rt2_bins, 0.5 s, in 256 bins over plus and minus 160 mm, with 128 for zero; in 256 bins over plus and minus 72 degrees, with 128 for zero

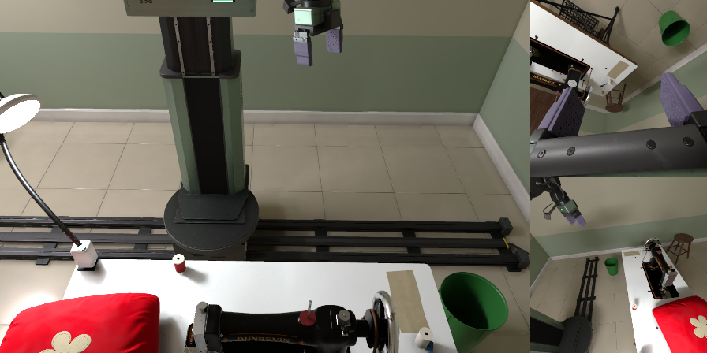R 390 372 464, 21 13 -97, -71 70 -6, 94. Camera 1251 259 907, -72 -1 -69, -1 100 0

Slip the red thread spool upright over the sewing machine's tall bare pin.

0 187 66 138 102 106 189 0
